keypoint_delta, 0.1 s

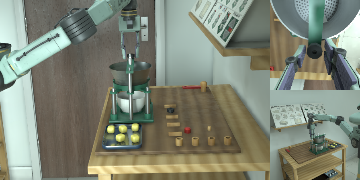R -28 357 1690, 0 100 0, -100 0 -3, 37. Base. Camera 589, -1 29 96, 100 3 0

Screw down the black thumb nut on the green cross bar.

R500499500493501526507501475 B500500500
